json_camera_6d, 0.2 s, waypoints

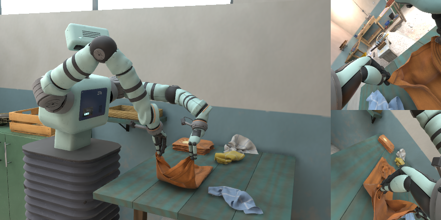R -26 176 1265, -3 99 16, 56 -12 82, 0, tips 12 39 105, 19 42 105, 4 37 105. L 108 189 1206, -2 99 16, 26 -15 95, 0, tips 11 -50 98, 17 -33 102, 4 -31 100. Base. Camera 1324, 3 -99 -16
{"right": {"position": [-0.026, 0.176, 1.265], "rotation": [-0.830, -0.115, 0.546, 0.558, -0.117, 0.822], "gripper": 0.000, "thumb": [0.012, 0.039, 0.105], "index": [0.019, 0.042, 0.105], "middle": [0.004, 0.037, 0.105]}, "left": {"position": [0.108, 0.189, 1.206], "rotation": [-0.966, -0.065, 0.250, 0.257, -0.148, 0.955], "gripper": 0.000, "thumb": [0.011, -0.050, 0.098], "index": [0.017, -0.033, 0.102], "middle": [0.004, -0.031, 0.100]}, "base": [0.000, 0.000, 0.000]}

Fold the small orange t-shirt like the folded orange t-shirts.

{"right": {"position": [-0.019, 0.165, 1.282], "rotation": [-0.844, -0.112, 0.525, 0.536, -0.123, 0.836], "gripper": 0.000, "thumb": [0.020, 0.079, 0.078], "index": [0.015, 0.016, 0.090], "middle": [0.005, 0.025, 0.097]}, "left": {"position": [0.119, 0.178, 1.221], "rotation": [-0.960, -0.069, 0.271, 0.278, -0.145, 0.949], "gripper": 0.000, "thumb": [0.017, -0.069, 0.085], "index": [0.014, -0.016, 0.090], "middle": [0.005, -0.026, 0.097]}, "base": [0.000, 0.000, 0.000]}
